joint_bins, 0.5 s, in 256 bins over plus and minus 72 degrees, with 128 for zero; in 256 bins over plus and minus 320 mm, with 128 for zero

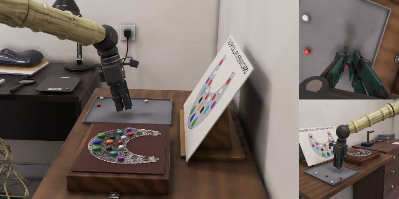R joints 125 31 55 108 -79 -61 59, 751 -70 888, 25 4 -97, 17 -99 1, 13. Torso joints 484. Base. Camera 1123 -1292 1380, -21 91 -35, 97 23 1

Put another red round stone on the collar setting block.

132 144 128 119 133 120 103 18 128 128 128 128
